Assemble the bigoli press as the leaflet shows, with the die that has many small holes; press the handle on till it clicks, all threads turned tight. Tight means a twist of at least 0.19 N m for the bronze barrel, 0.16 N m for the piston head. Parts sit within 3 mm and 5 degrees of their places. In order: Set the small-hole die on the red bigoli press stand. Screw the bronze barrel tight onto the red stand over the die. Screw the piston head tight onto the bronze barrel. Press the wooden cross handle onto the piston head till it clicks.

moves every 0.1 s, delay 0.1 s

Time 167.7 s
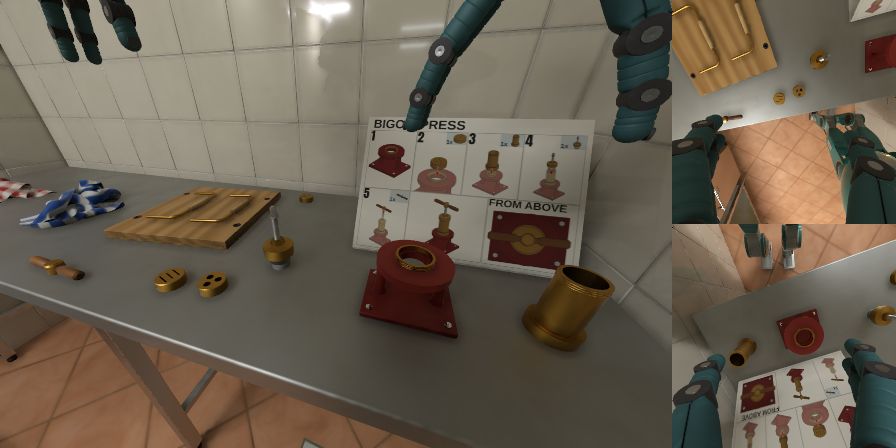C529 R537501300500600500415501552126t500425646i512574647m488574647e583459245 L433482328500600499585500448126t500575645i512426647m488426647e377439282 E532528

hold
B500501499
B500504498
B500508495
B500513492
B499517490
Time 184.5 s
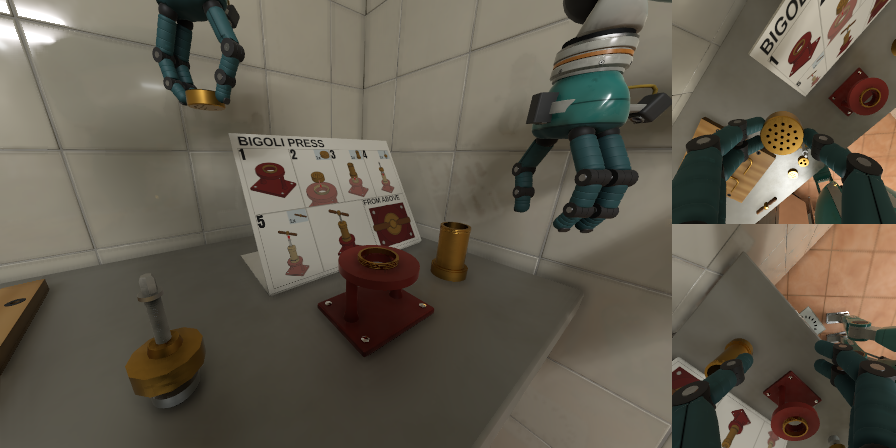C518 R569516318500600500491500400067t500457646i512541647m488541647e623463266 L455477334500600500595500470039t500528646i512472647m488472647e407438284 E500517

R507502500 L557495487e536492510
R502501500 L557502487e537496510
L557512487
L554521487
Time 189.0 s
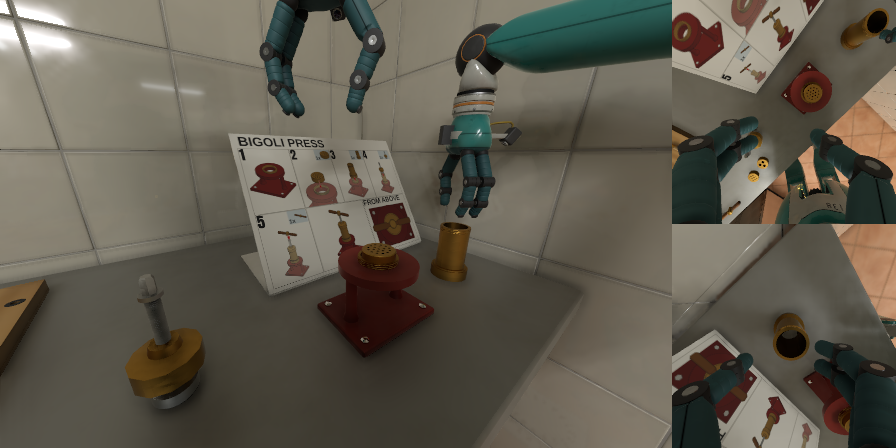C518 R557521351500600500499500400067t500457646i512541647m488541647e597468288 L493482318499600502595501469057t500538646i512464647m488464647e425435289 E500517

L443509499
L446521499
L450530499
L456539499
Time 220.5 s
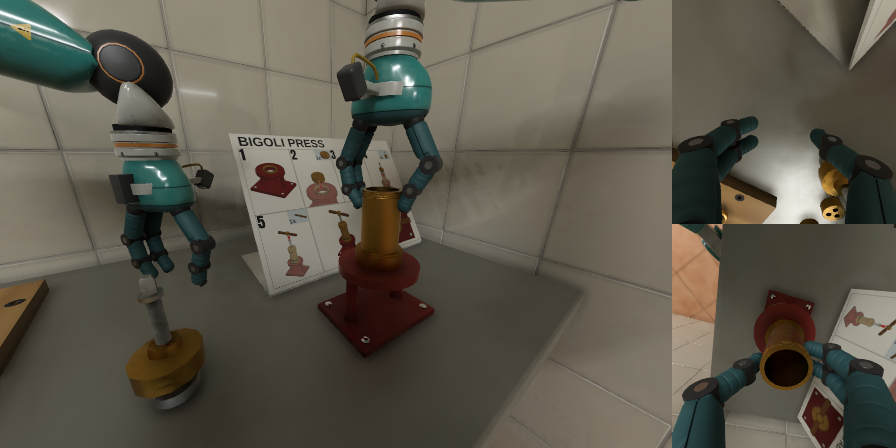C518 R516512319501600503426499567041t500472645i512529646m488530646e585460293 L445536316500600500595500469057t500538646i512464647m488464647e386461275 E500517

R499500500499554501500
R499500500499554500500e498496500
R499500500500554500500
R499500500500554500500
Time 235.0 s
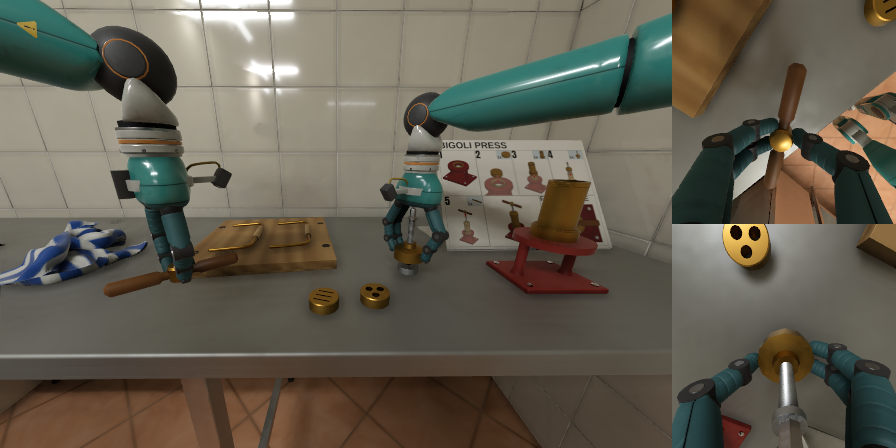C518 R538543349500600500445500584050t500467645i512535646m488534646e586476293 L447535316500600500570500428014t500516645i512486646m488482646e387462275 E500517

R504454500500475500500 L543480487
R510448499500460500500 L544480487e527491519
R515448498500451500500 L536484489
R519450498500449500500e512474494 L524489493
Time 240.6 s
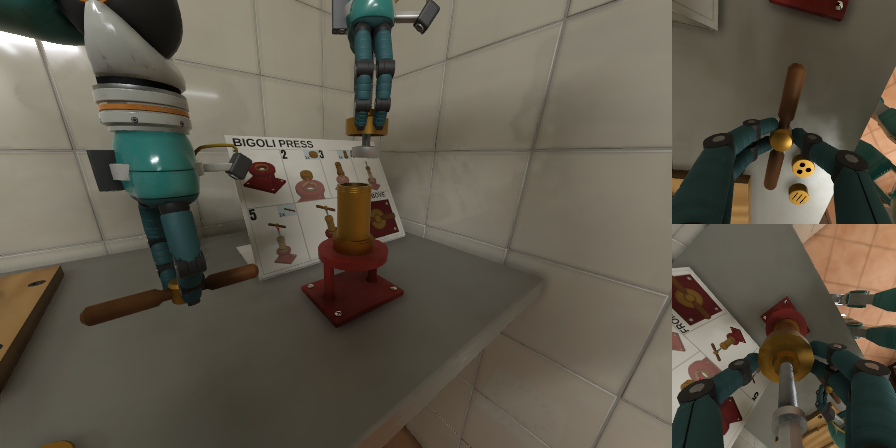C518 R510489333501600499505499400050t500467645i512535646m488534646e572447294 L461530299500600500570500428014t500516645i512486646m488482646e391459278 E500517

R492510498500497501500
R498506499
hold
hold
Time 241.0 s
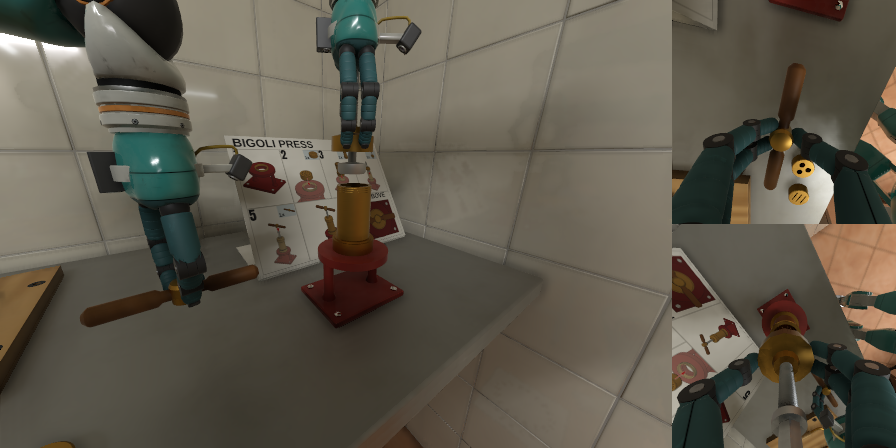C518 R506493332501600499509499400050t500467645i512535646m488534646e569449295 L461530299500600500570500428014t500516645i512486646m488482646e390459278 E500517

hold
R501501499
R502503499
R503505499
R503505500499501500500
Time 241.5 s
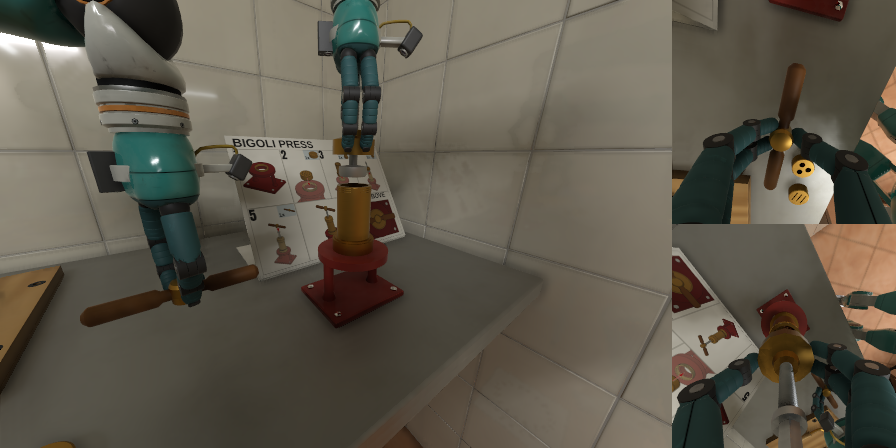C518 R507495332501600499509499400050t500467645i512535646m488534646e569450295 L461530299500600500570500428014t500516645i512486646m488482646e391459278 E500517

R502505500
R501505500
R500505499
R500504499
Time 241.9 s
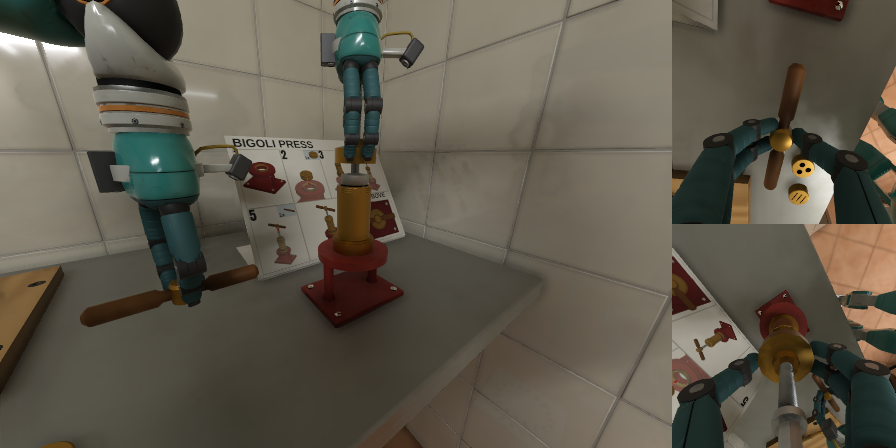C518 R508498332500600498509498400050t500467645i512535646m488534646e570452295 L461530299500600500570500428014t500516645i512486646m488482646e391459278 E500517

R500502500
R500501500
hold
hold
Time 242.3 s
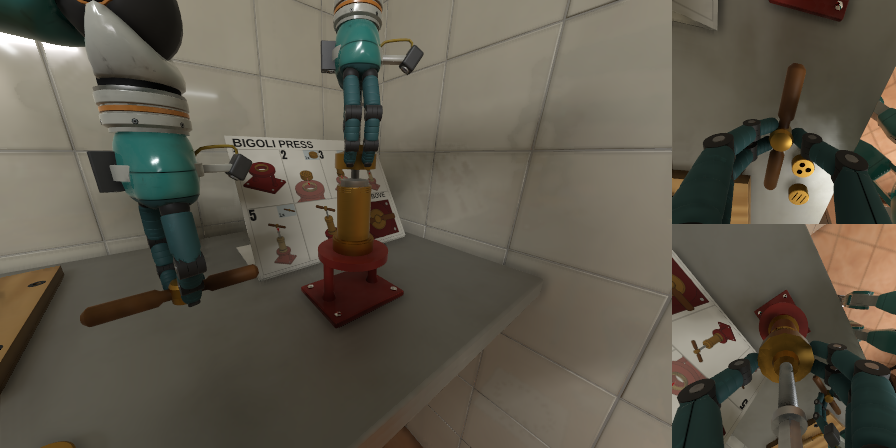C518 R508499332501600498509498400050t500467645i512535646m488534646e571453296 L461530299500600500570500428014t500516645i512486646m488482646e391459278 E500517

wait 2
R500504500
R500509500
R500512500
R500511500
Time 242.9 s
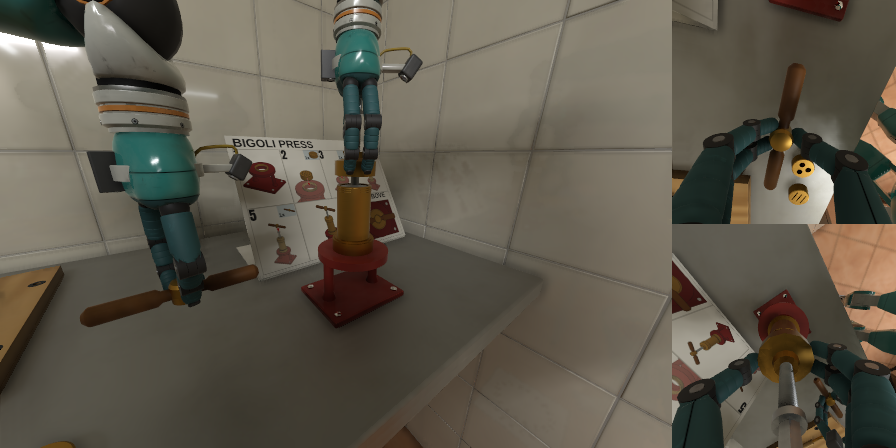C518 R507502332501600498509498400050t500467645i512535646m488534646e571454296 L461530299500600500570500428014t500516645i512486646m488482646e391459278 E500517

R500508499
R500505499
R501503500
R501501500500502500500
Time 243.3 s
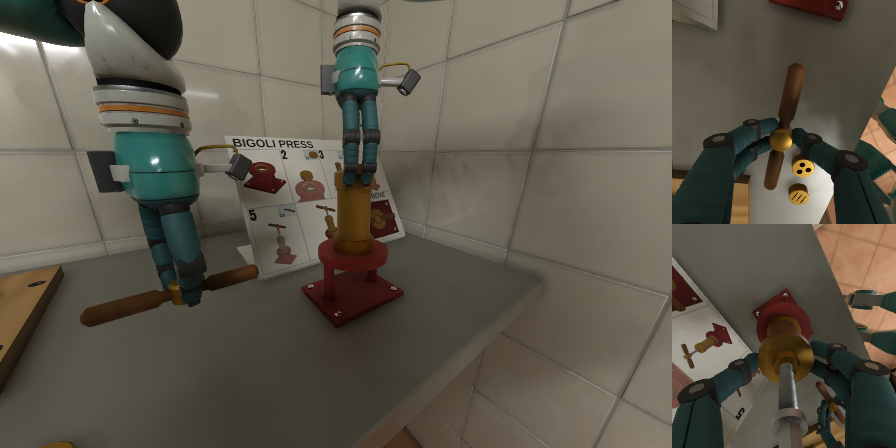C518 R507505332500600498509498400050t500467645i512535646m488534646e571456296 L461530299500600500570500428014t500516645i512486646m488482646e391459278 E500517

R501501500500512500500
R502501500500525500500e503497499
R502501500500540500500
R502501501499551500500
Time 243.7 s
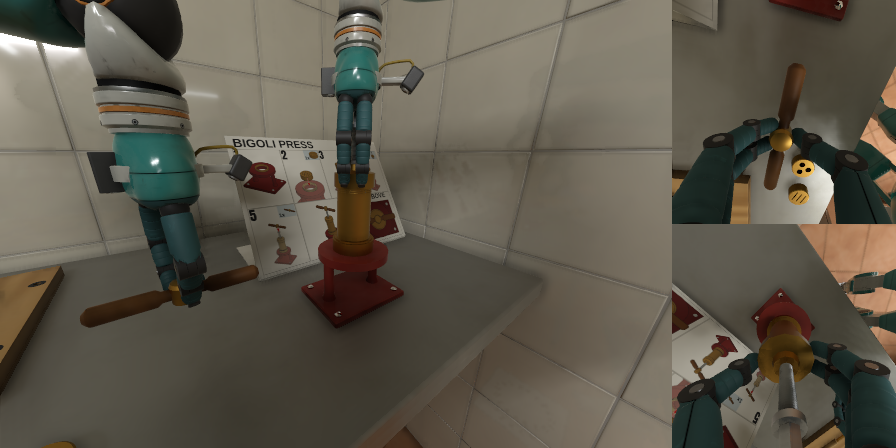C518 R507506332500600499483499402050t500467645i512535646m488534646e572456296 L461531299500600500570500428014t500516645i512486646m488482646e391460278 E500517

R502501501499556500500
R503501500499557500500e504497499
R503501500500557500500
R502501500500557500500
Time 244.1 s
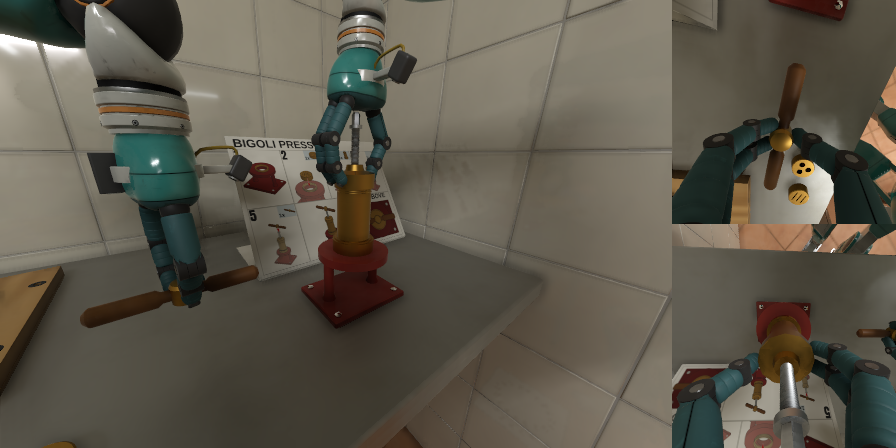C518 R508506332499600499416498446050t500467645i512535646m488534647e573455296 L461531299500600500570500428014t500516645i512486646m488482646e391460278 E500517

R502501500499557500500e503496499
R502500499499558500500
R502500499500557500500
R502501499500557500500e504496498
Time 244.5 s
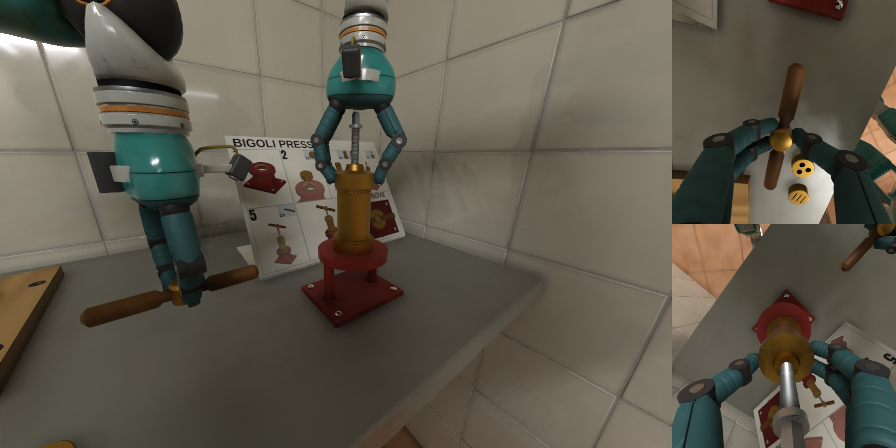C518 R508506332499600500404499527050t500467645i512535646m488534647e574454295 L461530299500600500570500428014t500516645i512486646m488482646e391459278 E500517

R502501499500557500500
R502500499499557500500
R501500499499558500500e501495499
R501500499500557500500
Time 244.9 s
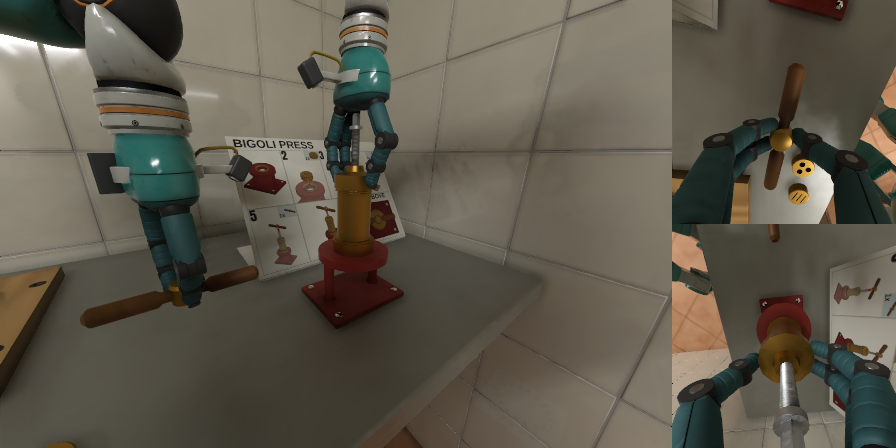C518 R509506331499600501456499590050t500467645i512535646m488534647e575453295 L461531299500600500570500428014t500516645i512486646m488482646e391460278 E500517

R501500499500558500500
R501500499500558500500e499494499
R501500500500557500500
R501500500499557500500e498494499
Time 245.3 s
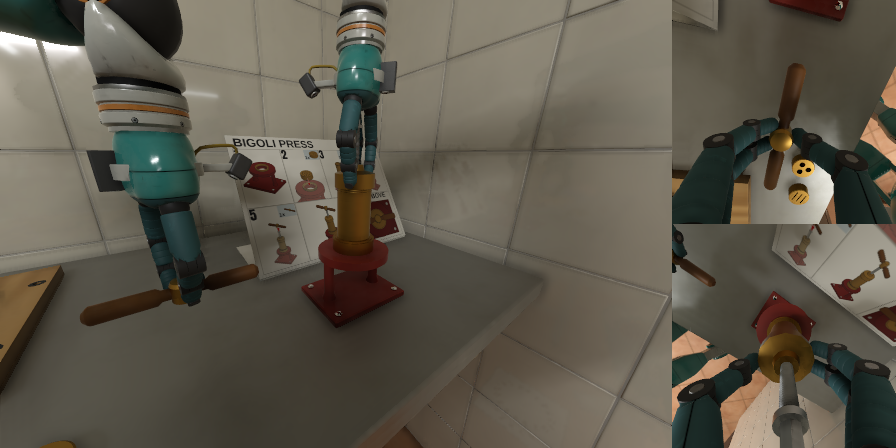C518 R508506331500600502539498592050t500467645i512535646m488534647e574450295 L461530299500600500570500428014t500516645i512486646m488482646e391459278 E500517

R501500500499558500500
R501500500499558500500
R501500500500557500500e497494499
R501500500500555500500
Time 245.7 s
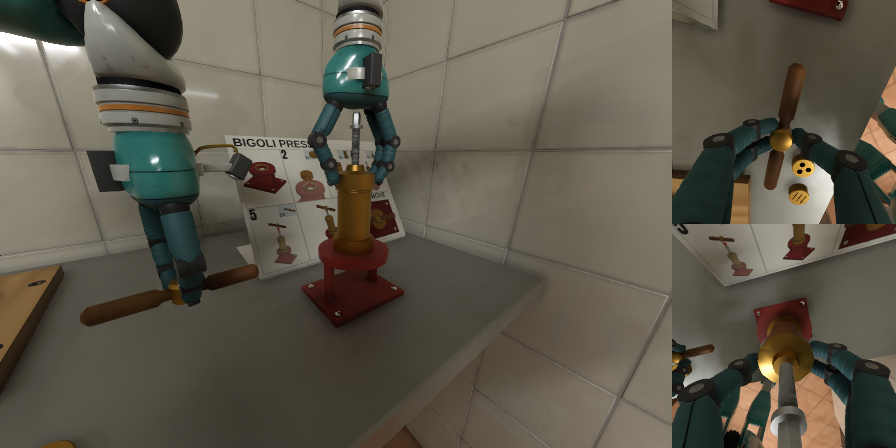C518 R508506331501600501595499532050t500467645i512535646m488534647e573448294 L461530299500600500570500428014t500516645i512486646m488482646e391459278 E500517

R501500500499546500500
R501500500499534500500e497487497
R502500500500518500500
Re500492498
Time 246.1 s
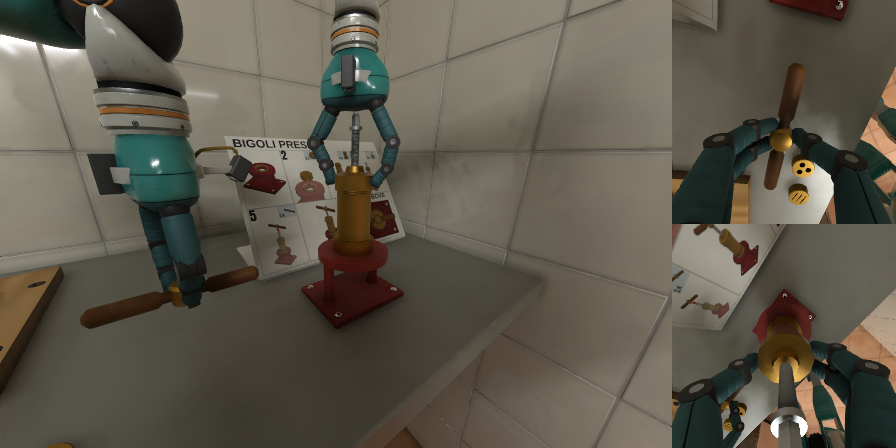C518 R507506331502600500596498472050t500467645i512535646m488533647e571445294 L461531299500600500570500428014t500516645i512486646m488482646e391460278 E500517

hold
hold
R502501499t500525493i500480496m500480495
Rt500509498i500493499m500493499
Rt500499500i500501500m500501500
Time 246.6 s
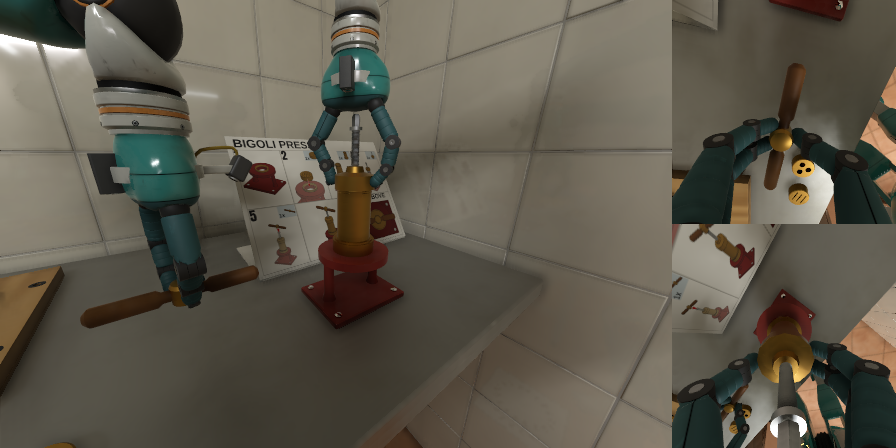C518 R507506331502600500595498470051t500466645i512535646m488534647e571443293 L461531299500600500570500428014t500516645i512486646m488482646e391460278 E500517

R501501500500497500500t500498500i500502500m500502500
R501501500500487500500t500498500i500504500m500504500
R501500500500475500500t500498500i500505500m500505500
R501499500500460500500t500495500i500505500m500506500
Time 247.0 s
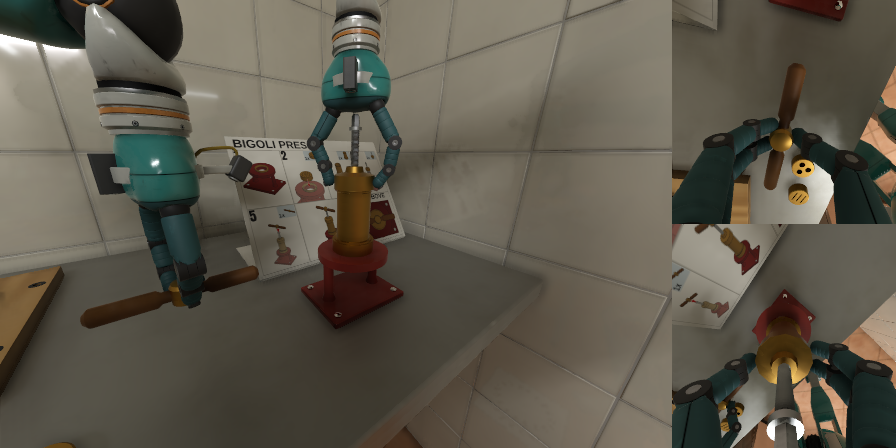C518 R508507331502600500598498483058t500462645i512537646m488536647e571444293 L461531299500600500570500428014t500516645i512486646m488482646e391460278 E500517

R501498499500448500500t500495500i500503500m500504500e502503501 L500499500
R501499500500442500500t500497500
R500499500501440500500 Lt500489496i500504499
R500499500501441500500e502504501
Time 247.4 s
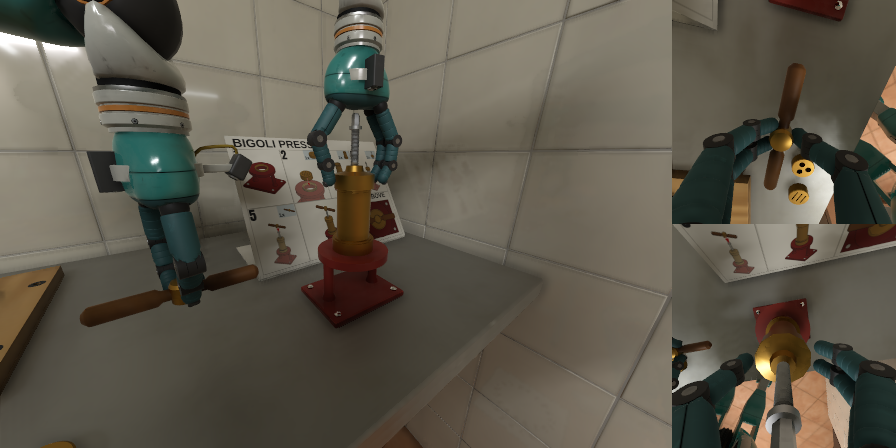C518 R508506331501600501583498556066t500457645i512541646m488541647e572445294 L461530299500600500570500428014t500516645i512486646m488482646e391459278 E500517

R500499500500442500500
R500499500500441500500
R501501500500441500500e503506501
R501500500501441500500
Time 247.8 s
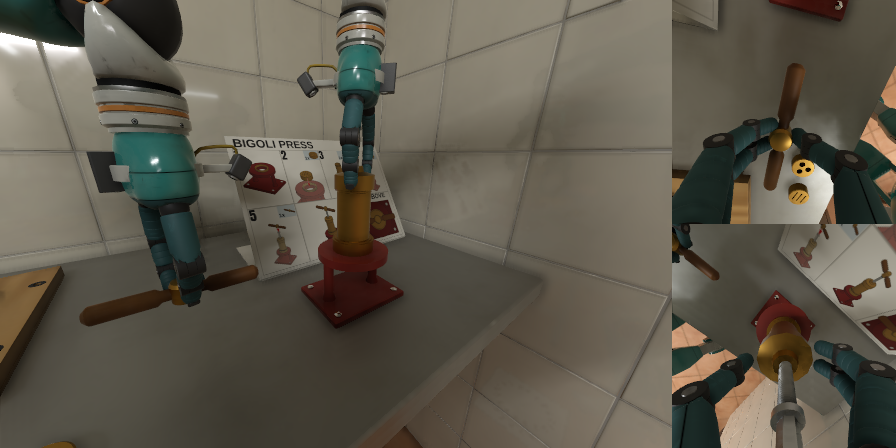C518 R508506331499600502511498599066t500458645i512541646m488541647e574448294 L461530299500600500570500428014t500515645i512485647m488482646e391459278 E500517

R501500500501441500500
R501499501500441500500e500504501
R500500501500441499500
R500500500501441500500
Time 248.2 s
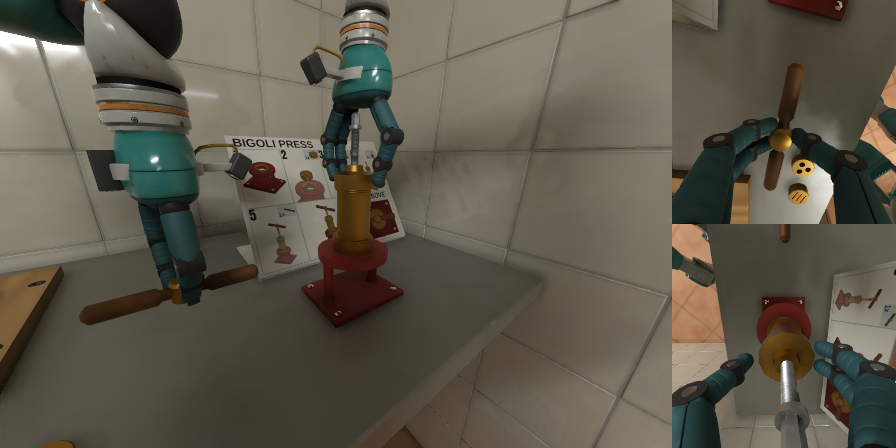C518 R509505331498600501430498572066t500458645i512541646m488541647e575450295 L461530299500600500570500428014t500515645i512485647m488482646e390459278 E500517

R500500500500441500500e499505501
R500500501500441500500
R499500501501442500500
R500501501501441500500e498502501
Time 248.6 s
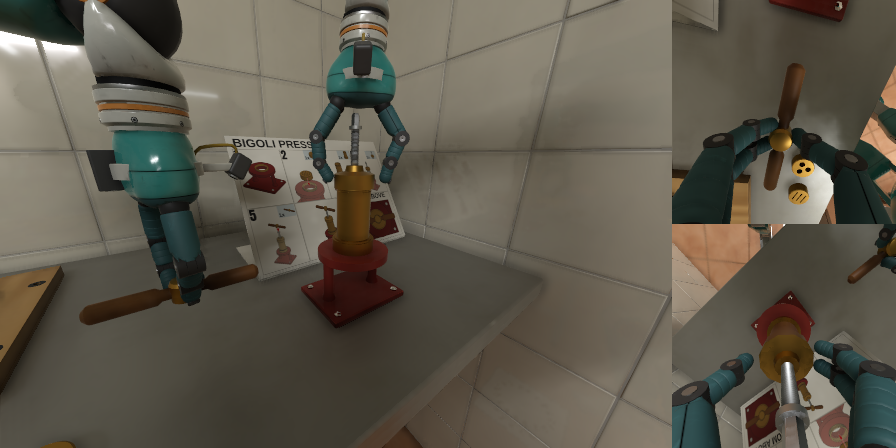C518 R508505332498600499400498493066t500458645i512541646m488541647e574452295 L461530299500600500570500428014t500515645i512485647m488482646e390459278 E500517

R500500501501441500500
R500500500501442500500
R499500500500443499500
R499500500500454499500e495501501
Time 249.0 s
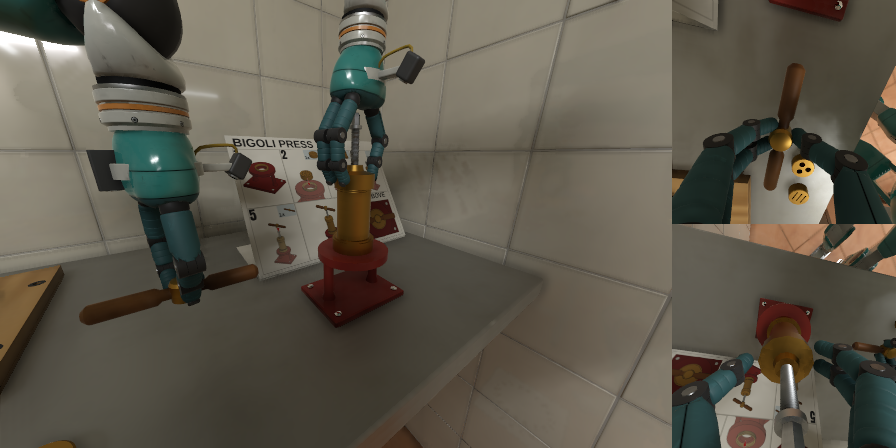C518 R508505332499600498442498419066t500458645i512541646m488541647e573454295 L461530299500600500570500428014t500515645i512485647m488482646e390459278 E500517

R499500500500467500500
R500500500501481500500
hold
hold
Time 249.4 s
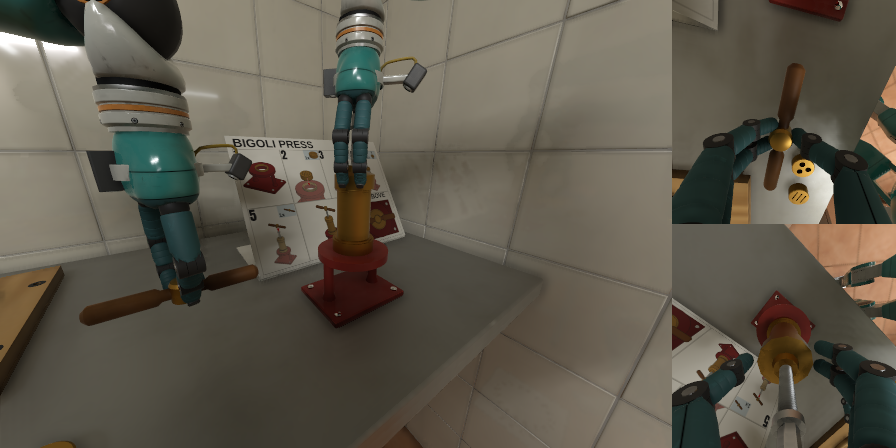C518 R508506332500600499480499402066t500458645i512541646m488541647e572455296 L461530299500600500570500428014t500515645i512485647m488482646e390459278 E500517

Rt500504500i500496500m500496500
Rt500505500i500495500m500495500
Rt500505500i500495500m500495500
Rt500505500i500495500m500495500
Rt500505500i500495500m500499500
Rt500505500i500495500
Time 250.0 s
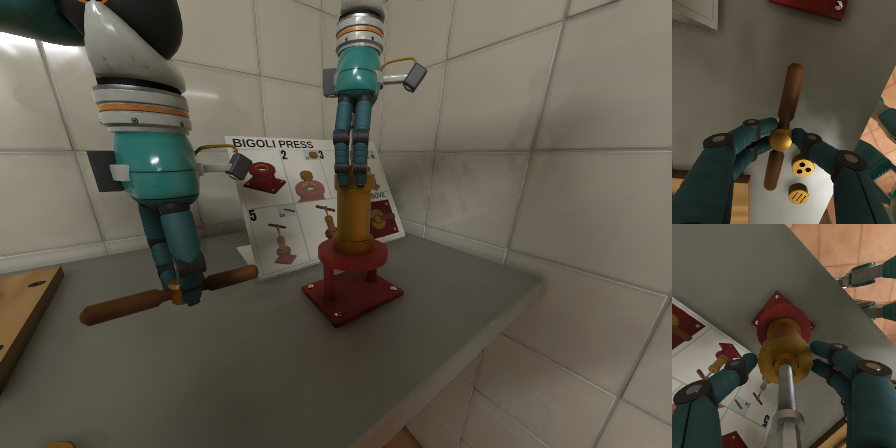C518 R508506332500600499480499402055t500463645i512535646m488536647e572455296 L461530299500600500570500428014t500515645i512485647m488482646e390459278 E500517

Rt500511498i500492499m500491498
Rt500523494i500483496m500480496
R500500500499502500500t500532489i500475493m500473493
R500499500499512500500
R500499500500525500500t500532488i500474493m500472493
R500499499500540500500e502496499
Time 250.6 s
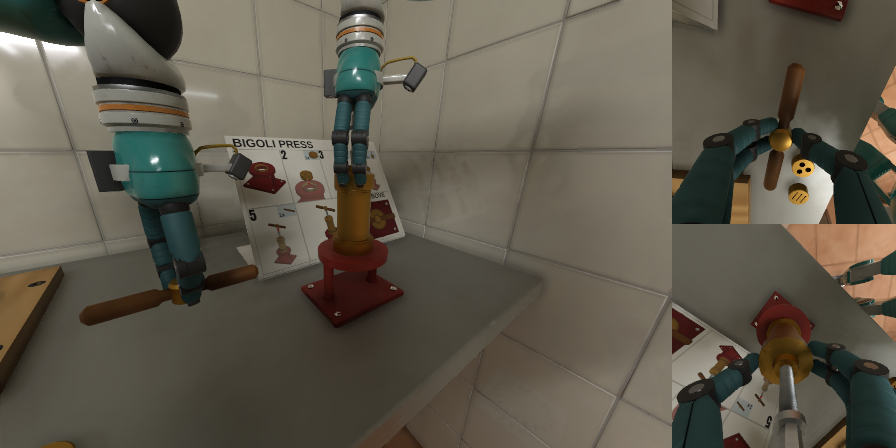C518 R508506332500600498473498404051t500466645i512534646m488535646e572455296 L461530299500600500570500428014t500515645i512485647m488482646e390459278 E500517

R500499499500552501500t500532489
R500499499500558500500
R500499500500559500500e502495499
R500500500500559500500
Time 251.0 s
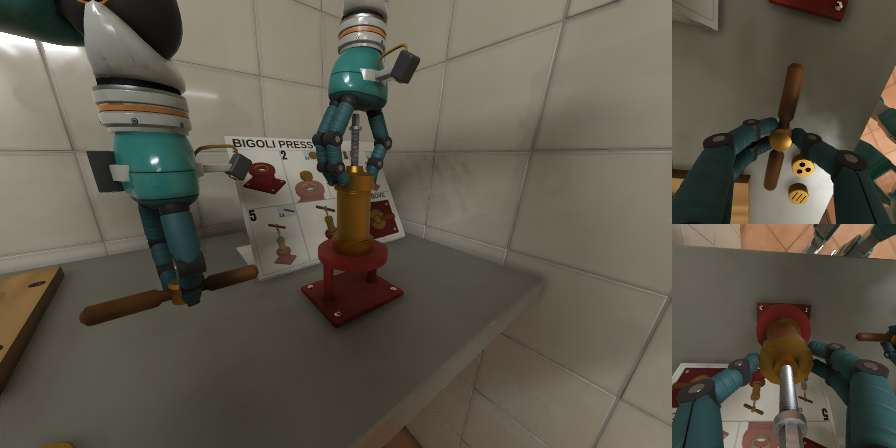C518 R508506331499600499417498444050t500467645i512533646m488535646e573454295 L461530299500600500570500428014t500515645i512485647m488482646e390459278 E500517

R500500500500559501500
R500499500499559501500e501494499
R500499500499559500500
R500500501499559500500
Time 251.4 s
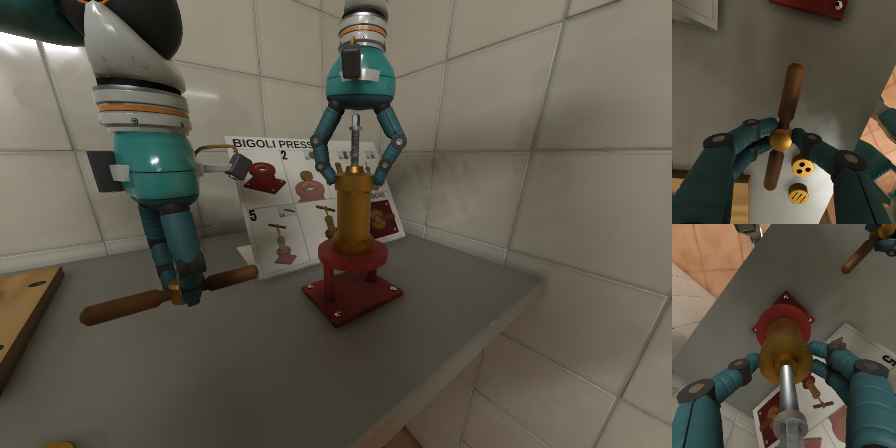C518 R508506331498600500404498527050t500467645i512534646m488535646e574452295 L461530299500600500570500428014t500515645i512485647m488482646e390459278 E500517

R500500501500559500500e500494499
R500500501500559500500
R500500501500559500500
R501500501500559500500e499492498
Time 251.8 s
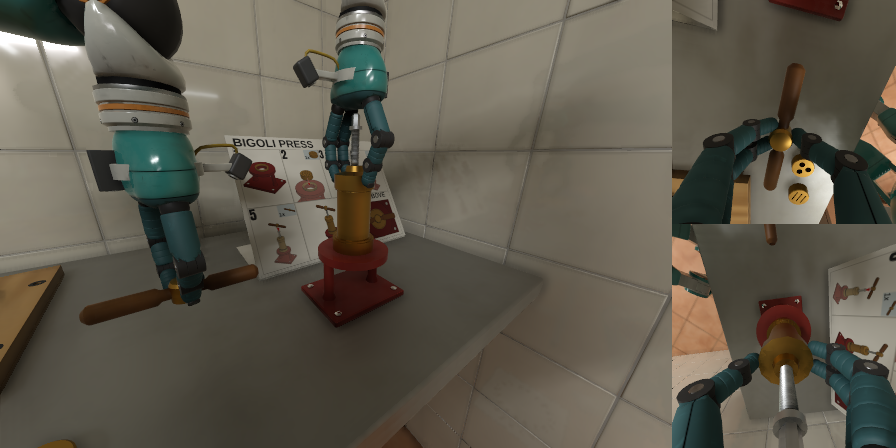C518 R507506331499600501459498591050t500466645i512533646m488535646e574449295 L461530299500600500570500428014t500515645i512485647m488482646e391459279 E500517

R501500501500559500500
R501500501500559500500
R501500501499559500500
R501500501499559501500e498494499
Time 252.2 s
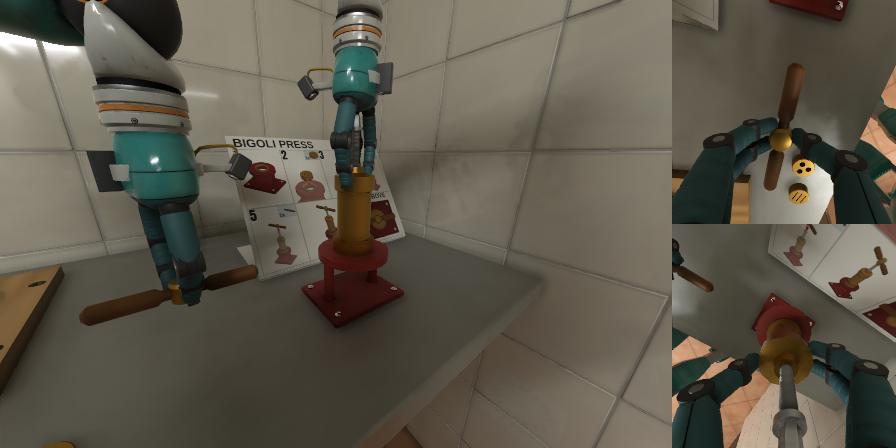C518 R507506331501600502544498590050t500466645i512533646m488535646e572447294 L461530299500600500570500428014t500515645i512485647m488482646e391459278 E500517

R502500501500559500500
R502500500500558500500
R502500500499556500500e498492498
R501500500499547500500
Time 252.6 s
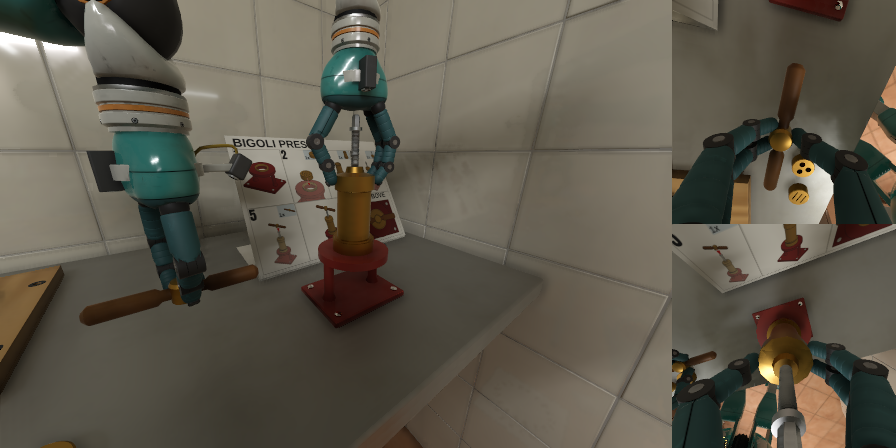C518 R507506332502600501597498524050t500466645i512533646m488535646e571445294 L461530299500600500570500428014t500515645i512485647m488482646e391459278 E500517

R501499500500534500500
R501499499500518500500
R501499499500507500500
hold
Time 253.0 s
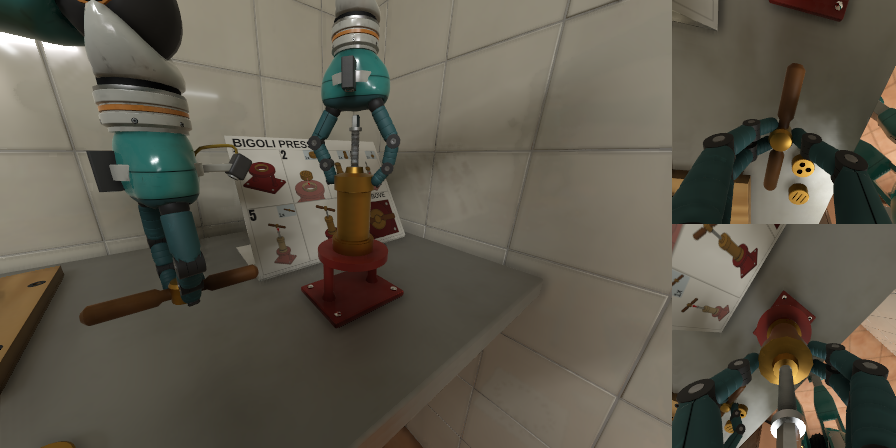C518 R507506332502600500596498473050t500466645i512533646m488535646e570443293 L461530299500600500570500428014t500515645i512485647m488482646e391459278 E500517

hold
Rt500525493i500481496m500479496
Rt500509498i500493499m500493499
R500499499500499500500t500499500i500501500m500501500
R500500499500496500500t500498500i500502500m500502500
R500500499500487500500t500498500i500503500m500503500
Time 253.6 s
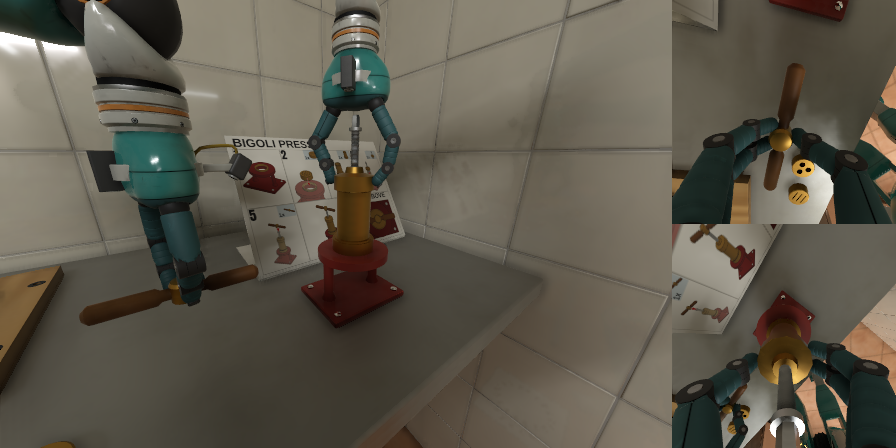C518 R508506332502600500596498472054t500464645i512534646m488536647e570443293 L461530299500600500570500428014t500515645i512485647m488482646e390459278 E500517

R500500499500476500500t500497500i500504500m500504500
R501500499500461500500t500495500i500505500m500504500
R501500499500449500500
R501500500500443500500e504504500
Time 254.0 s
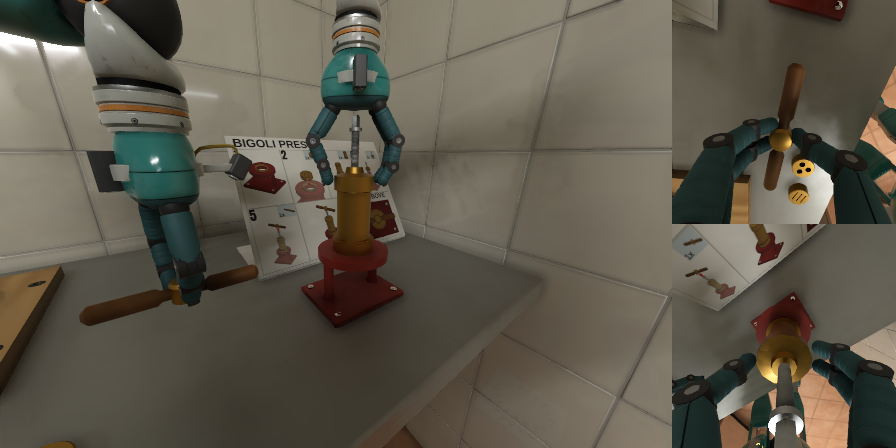C518 R508506331502600501599498517063t500460645i512539646m488540647e571444294 L461530299500600500570500428014t500515645i512485647m488482646e391459278 E500517

R500500499500443500500
R500500499500443500500
R501501500500442500500e505505500
R501500500501443500500
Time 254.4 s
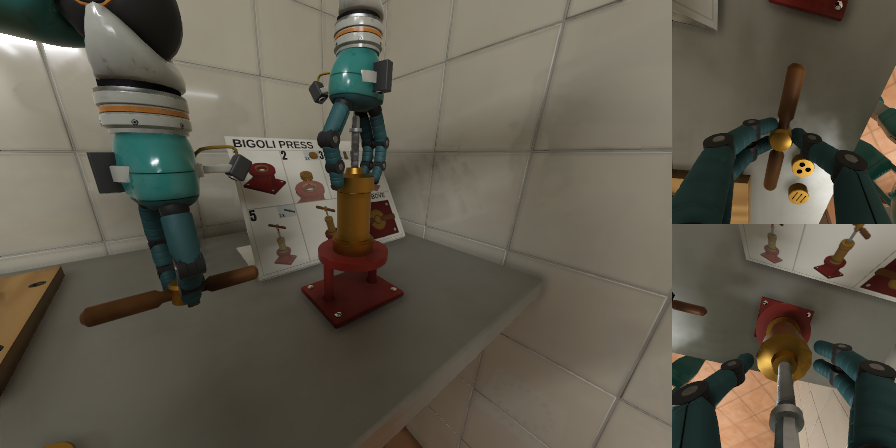C518 R508506331501600501552498585065t500458645i512540646m488540647e572447294 L461531299500600500570500428014t500515645i512485647m488482646e391459278 E500517

R500499500501443500500
R500500500500442500500
R501500500500443500500e501504501
R501500500500443500500
